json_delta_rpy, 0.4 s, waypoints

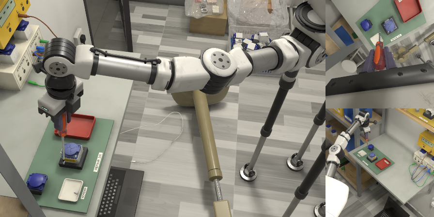R 964 45 277, 18 -1 -98, -71 -69 -12, 22. Base. Camera 883 662 1066, -18 -59 -79, -96 29 0

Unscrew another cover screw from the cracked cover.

{"arm": {"position": {"x": 23.7, "y": 58.2, "z": -63.0}, "rotation": {"roll": 1.2, "pitch": -3.9, "yaw": 0.4}, "grip": 0.00}}
